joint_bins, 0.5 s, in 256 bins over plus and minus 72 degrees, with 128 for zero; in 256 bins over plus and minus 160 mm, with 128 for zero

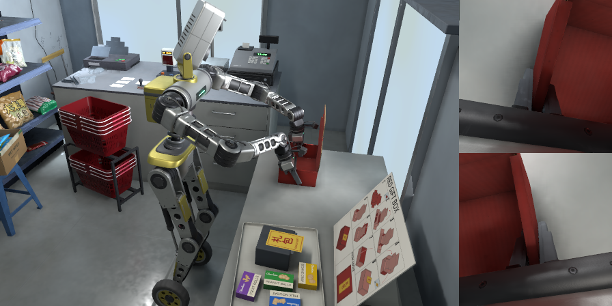R joints 69 18 -89 81 43 -69 65, 566 -40 885, 50 2 -87, 9 -100 3, 10. L joints 63 36 -72 83 59 -81 50, 540 199 886, 21 2 -98, 9 -100 -1, 9. Torso joints 460. Base. Camera 683 -1457 1801, -25 83 -49, 96 30 1

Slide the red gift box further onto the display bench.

128 128 128 128 128 128 128 84 128 128 128 127 128 128 128 84 128 128 128 128
